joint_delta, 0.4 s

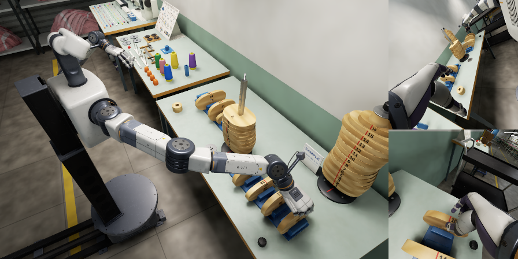R joints 91 78 -106 36 73 -50 77, 441 -897 167, 32 -6 -95, -17 -99 0, 16, tips 15 25 125, 15 69 126, 6 43 74, -10 40 66, -21 39 60. L joints 7 68 26 130 121 -78 -25, 355 251 334, 12 -32 -94, -32 88 -34, 96, tips 15 12 123, 21 -106 124, 4 -106 125, -13 -107 122, -28 -104 102. Torso joints 593. Base. Camera -110 -998 998, 44 58 -69, 76 -65 -6

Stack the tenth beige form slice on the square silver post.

R489500501499508510503501t500500500i500500500m500500499r500500500l500500500 L500500499500500500500500 B500500500
